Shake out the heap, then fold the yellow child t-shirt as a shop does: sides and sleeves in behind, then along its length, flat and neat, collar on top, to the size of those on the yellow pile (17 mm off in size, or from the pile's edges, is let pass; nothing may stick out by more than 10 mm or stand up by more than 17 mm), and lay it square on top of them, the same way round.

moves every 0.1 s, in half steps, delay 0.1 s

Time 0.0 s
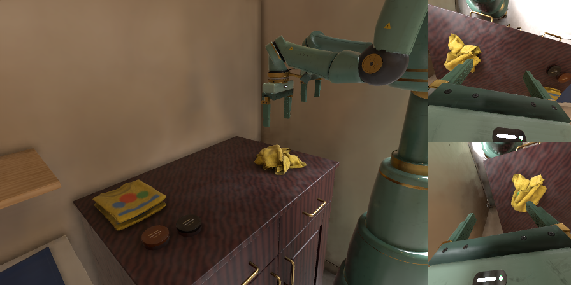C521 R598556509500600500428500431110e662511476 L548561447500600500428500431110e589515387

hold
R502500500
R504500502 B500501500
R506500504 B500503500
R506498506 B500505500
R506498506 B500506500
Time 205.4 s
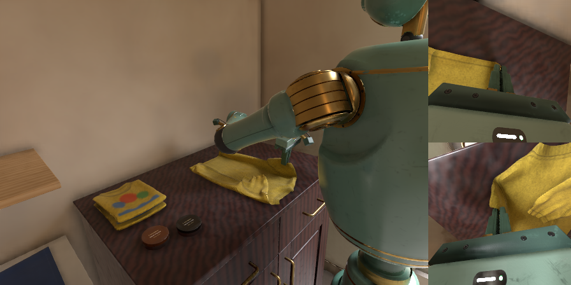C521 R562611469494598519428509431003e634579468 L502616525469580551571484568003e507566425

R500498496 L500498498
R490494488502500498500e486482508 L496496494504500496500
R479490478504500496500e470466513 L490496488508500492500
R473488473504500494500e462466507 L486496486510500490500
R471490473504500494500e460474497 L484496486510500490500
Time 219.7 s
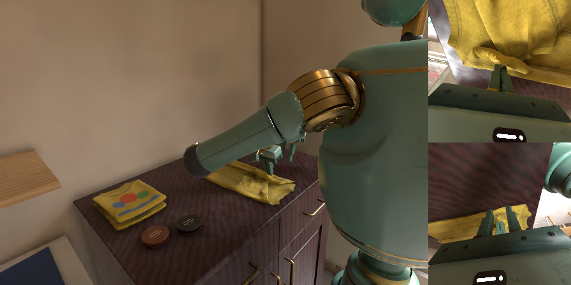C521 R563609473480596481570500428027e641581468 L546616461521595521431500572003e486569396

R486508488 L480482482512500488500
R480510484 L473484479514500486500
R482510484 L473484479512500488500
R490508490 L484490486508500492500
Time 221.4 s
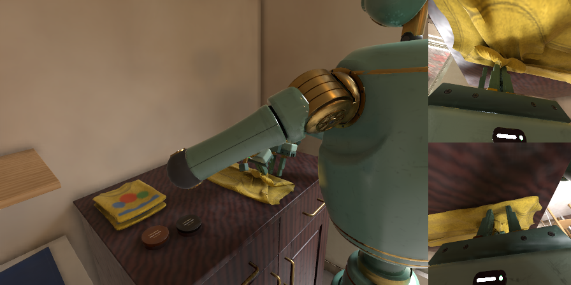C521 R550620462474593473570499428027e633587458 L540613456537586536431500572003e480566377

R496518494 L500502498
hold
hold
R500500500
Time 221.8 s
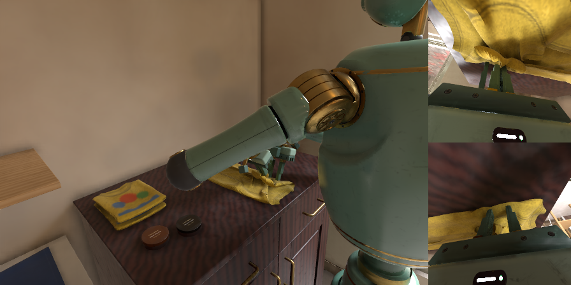C521 R549623461473593474570500428027e632588456 L540614456538585537431500572003e479566375

hold
R500502498 L494500494502500498500
L488500490
L484504488504500496500
R500502500 L484508486506500494500
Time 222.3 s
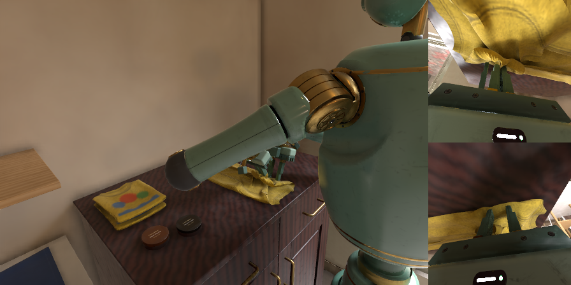C521 R549623461473593474570500428027e632589455 L539614455539584538430500572003e479565373

L482510486506500494500
L482508486506500494500
L482508486506500494500
L482508486506500496500
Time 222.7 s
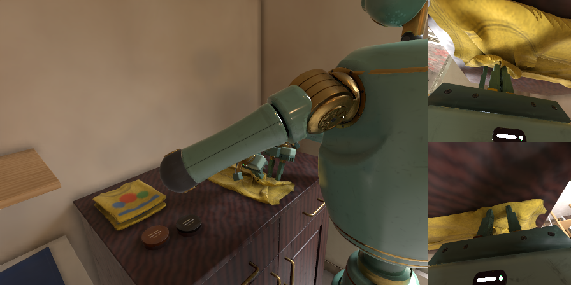C521 R549623461473593474570500428027e632588455 L535615453542581541431500572003e478562367

L488504492
hold
hold
L500500500
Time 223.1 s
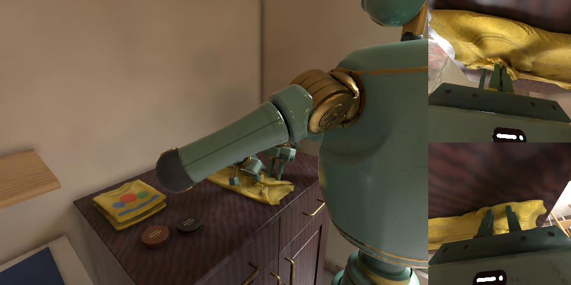C521 R549623461473593474570500428027e632588455 L533617451544579543431499572003e477560363

L500502498
L498510498
L494518496
L496514498
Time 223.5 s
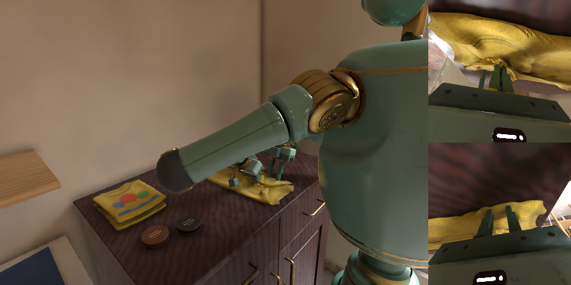C521 R549623461473593474570500428027e632588455 L533618451544579543431500572003e477560363

L498506498
hold
hold
L500498500500500500536
hold
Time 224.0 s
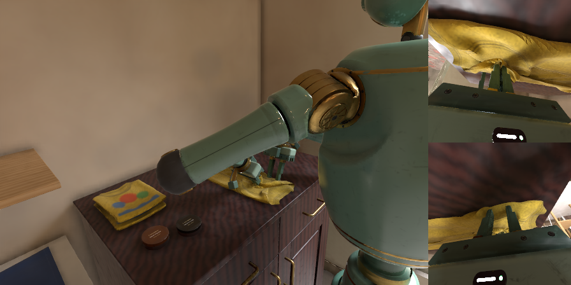C521 R549623461473593474570500428027e632588455 L532620450544579543431500572003e477561363

hold
hold
hold
hold
hold
hold
hold
hold
hold
hold
hold
hold
hold
hold
hold
hold
L500500500
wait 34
L496500496
L490500492
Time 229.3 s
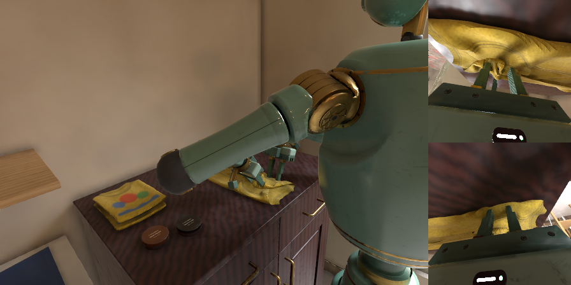C521 R549623461473593474570500428027e632588455 L532619451544579543431500572039e477561363

hold
hold
hold
L496488496500500500505
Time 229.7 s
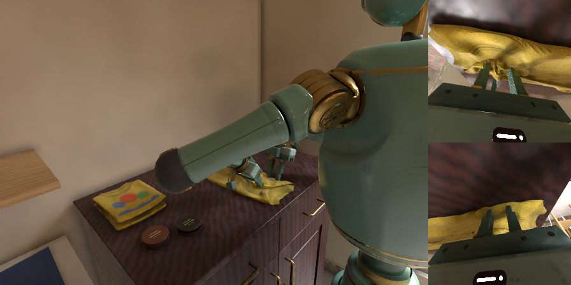C521 R549623461473593474570500428027e632588455 L531619450544579543431500572039e477559362

L490476494
L486470492
L488472494498502500500
L494478502496510504500
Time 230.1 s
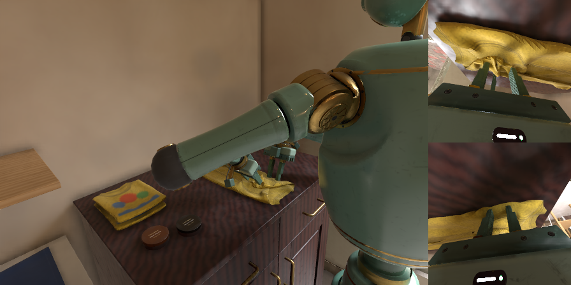C521 R549623461473593474570500428027e632588455 L529616449544579543431499572044e476556360

L502480512494520508500
L506482520492526512500
L506482520492528512500
L504482518492526512500
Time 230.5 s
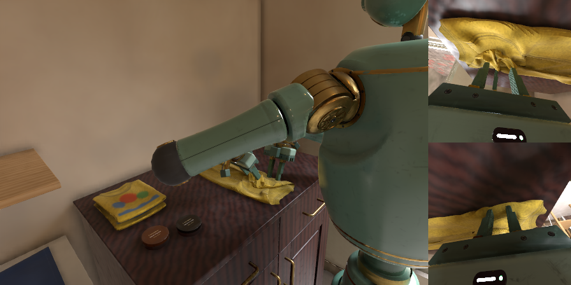C521 R549623461473593474570500428027e632588455 L529611450544583535440499580044e475556365

L504480518492526512500
L504482518492526512500
L504484518492524512500
L502488512494516508500
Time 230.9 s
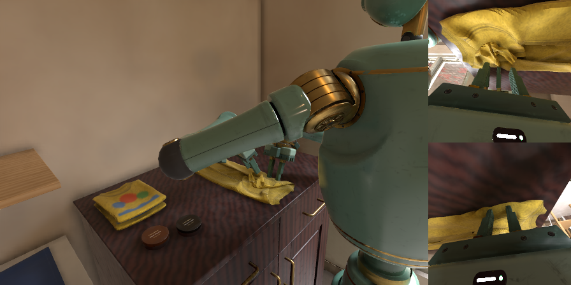C521 R549623461473593474570500428027e632588455 L530607454542588521456499590044e476559376

hold
hold
hold
hold
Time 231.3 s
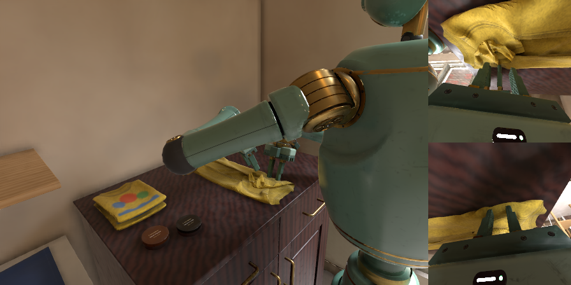C521 R549623461473593474570500428027e632588455 L530606456541590516463500593044e477559381

L516510504504504494500
L532520509506508486500
L540524511506512484500
L536524511506512486500
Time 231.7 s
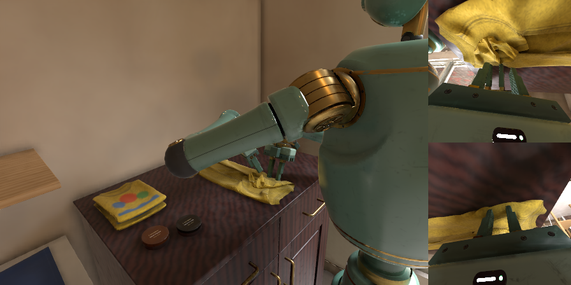C521 R549623461473593474570500428027e632588455 L534609457547587517467500594044e478561381

L526530507504506490500
L514534504e516528500
L508538500500500500500
L504536500
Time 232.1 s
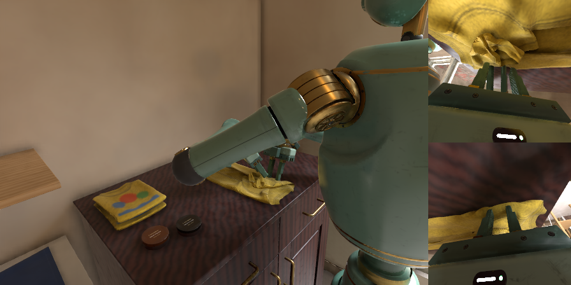C521 R549623461473593474570500428027e632588455 L539615458552584516471500596044e481567383

L492524498
L480510492
L472504491
L472504491
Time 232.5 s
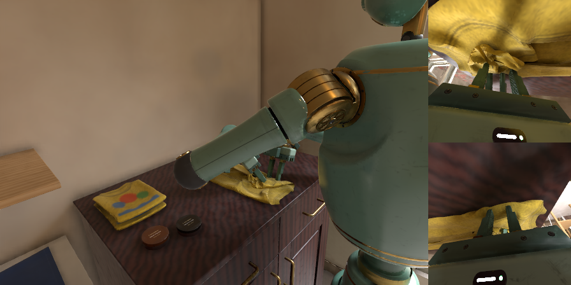C521 R549623461473593474570500428027e632588455 L536620458552584516471500596044e482569381

L472504493
L472502491
L470500491
L470500491
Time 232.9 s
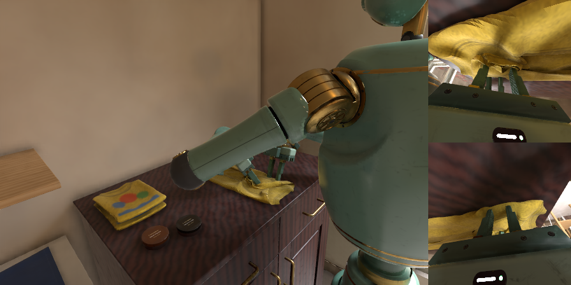C521 R549623461473593474570500428027e632588455 L530621456552584516471500596044e481567378

L472500493
L470500491
L470500491
L472500491
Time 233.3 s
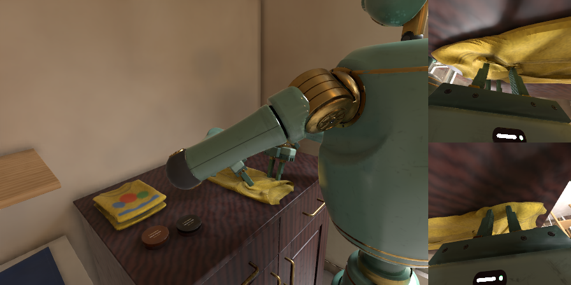C521 R549623461473593474570500428027e632588455 L524620454552584516471500596044e479565375

L482500494
hold
hold
hold
R502490500500500500528 L496488498500500500511
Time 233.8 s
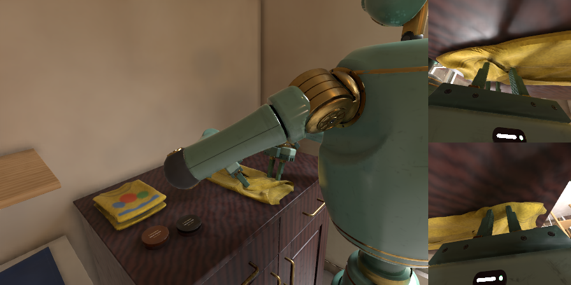C521 R549623461473593474570500428027e632588455 L521621453552584516470500596044e479564374

R504478502 L492478496
R504470504 L490472496
R504468506 L492472496
R500464508506500498500 L490468492496492508500
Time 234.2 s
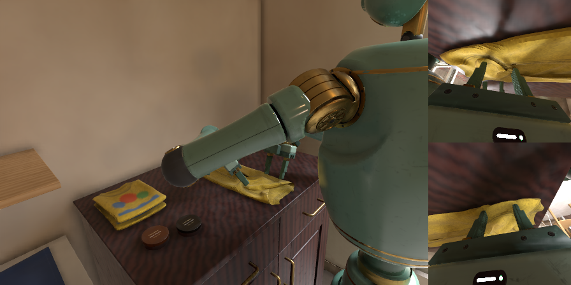C521 R550620462473593474570500428055e632587457 L520617453552584516470500596055e478562373

R496462512510498496500 L488464486494482516500
R492460512510496494500 L488462482493478522500
R492460514510496494500 L488462484493478522500
R492460514512496494500 L488462484493478522500
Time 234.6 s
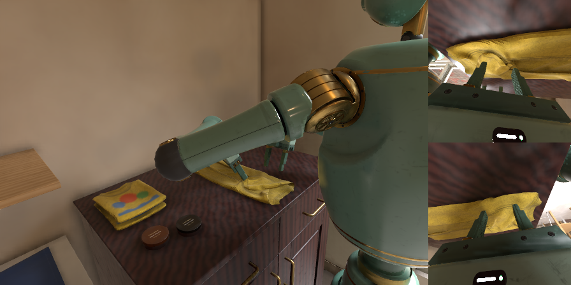C521 R549612464476595478571502429055e630583461 L517610450542589518461500592055e475556370

R492460514512496496500 L488462484493478522500
R492460512510496496500 L488460482492478520500
R492460512510496494500e476468513 L488460482492480520500
R492458514512496494500 L488460482493480522500
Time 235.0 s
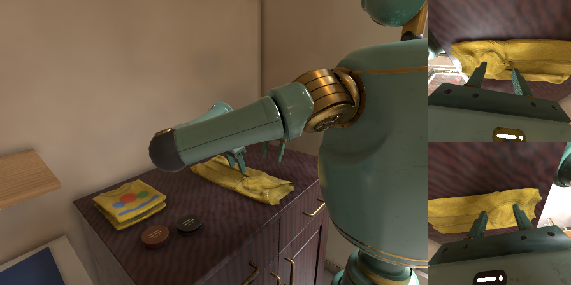C521 R548605467479597485572505431055e626576465 L515603447526595519448497586055e473550369

R492462514512496496500 L488464484492480520500
R496476508 L494476490494486512500
L498492496
R500498500500500498500
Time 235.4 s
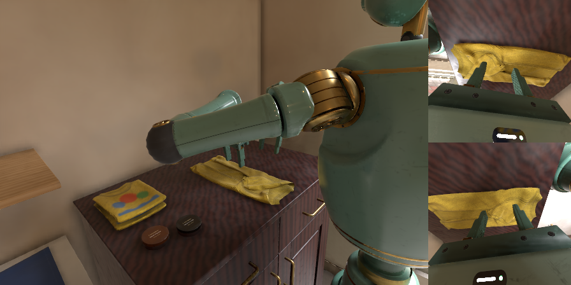C521 R546596470483598492575507434055e622570467 L512595444509598517436493577055e472547371

hold
hold
L494502520504512506469
L487504540506522514500
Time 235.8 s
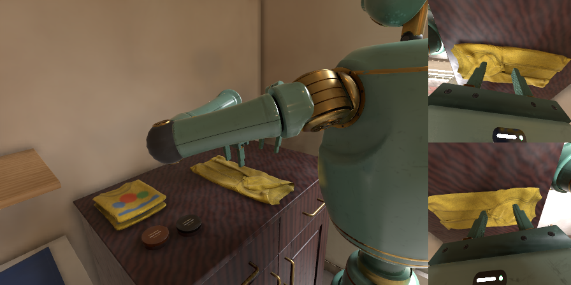C521 R546596470484598492575506434055e622569468 L512595444509598516436493577055e472547371

L483504552508528518500
L481504554510528516500
L481504552510528516500
L481504552510526518500
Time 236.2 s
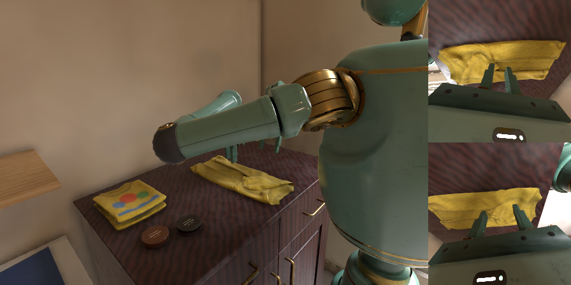C521 R546596470484598492575506434055e622569468 L509596454502598520452483586024e474551378

L483504554510526518500
L483504554510528518500
L483504552510528518500
L481504552510528516500
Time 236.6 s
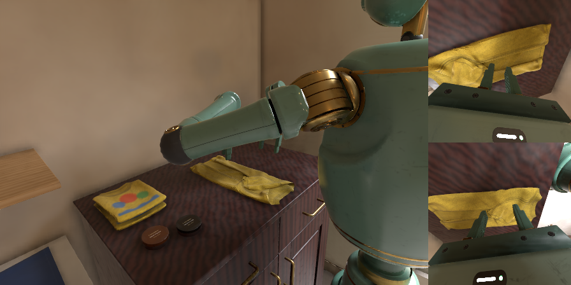C521 R546596470484598492575506434055e622569468 L505597465495596527473473592024e476554385

L483504552510526516500
L483502554512526518500
L483502554512528518500
L483504552510528518500
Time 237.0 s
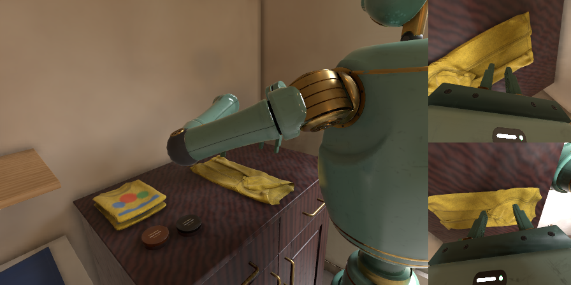C521 R546596470484598492575506434055e622569468 L501598476490593535495465593024e479558391

L487510546504528520500
L489514542501526522500
L491518538499526524500
L493518538499526526500
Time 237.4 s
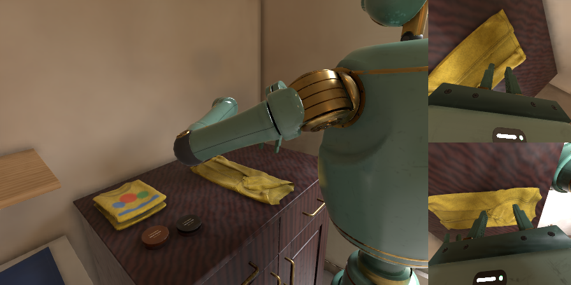C521 R546596470484598492575506434055e622569468 L498600486485591540518463591024e482561396

L493518538499526526500
L493518538499526526500
L493520536499526526500
L493518538499526526500
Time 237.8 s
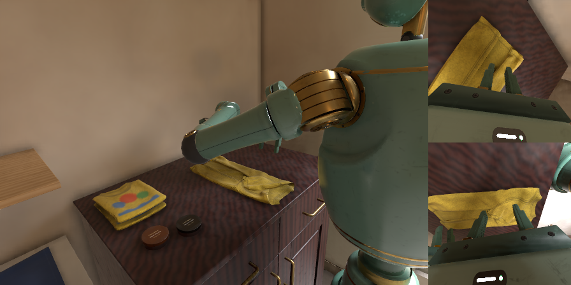C521 R546596470484598492575506434055e622569468 L496605494476588541541470586024e486563403

L493518538499528526500
L493518538499528526500
L493518538499526524500
L495516536499524522500
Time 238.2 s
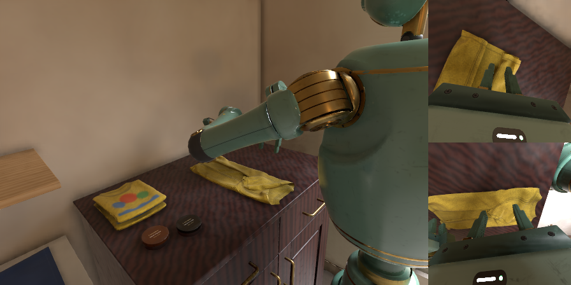C521 R546596470484598492575506434055e622569468 L494609502469584545562482577024e489564408

L497510522500516516500
hold
hold
L500498500500500500500
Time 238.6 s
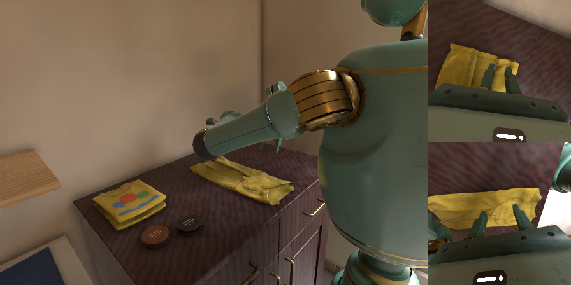C521 R546596470484598492575506434055e622569468 L493611507465580548572490569024e492564411

hold
L502498500
L502500500
L498512504496500504500
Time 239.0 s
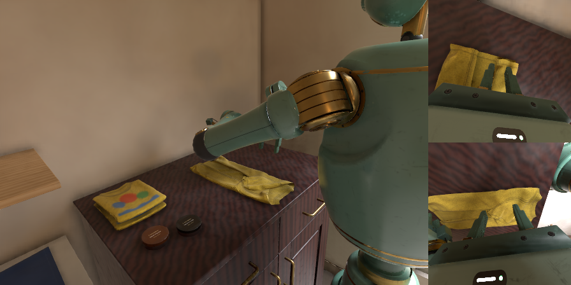C521 R546596470484598492575506434055e622569468 L493611507465580548572490569024e492564411

L496524510492500508500
L494528514490500510500
L494528514490500510500
L496524508
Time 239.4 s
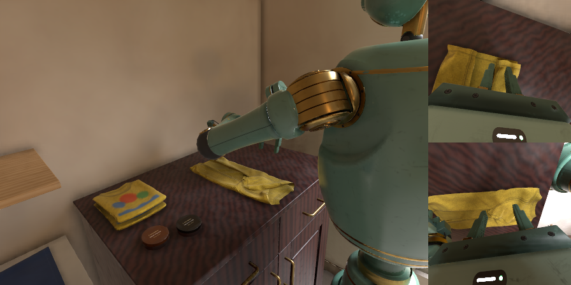C521 R546596470484598492575506434055e622569468 L493615509461581544572496569024e495565415

L500518504
L500516500
L502516500
hold
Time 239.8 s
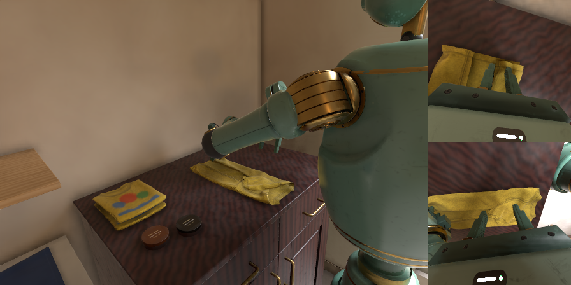C521 R546596470484598492575506434055e622569468 L492620511459581542572500569024e498566417

L500502500
hold
hold
L500498498500500500497
hold
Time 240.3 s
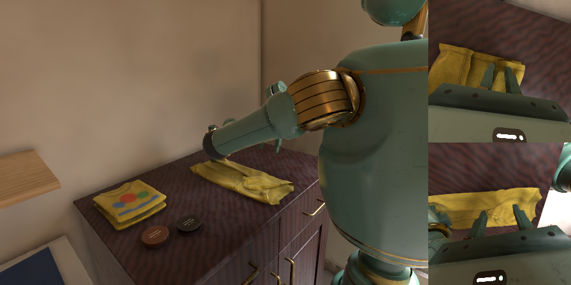C521 R546596470484598492575506434055e622569468 L492621511459581542572500569024e498567417

L498500498500500500497
L498500496
L498500496500500500497
L498498496
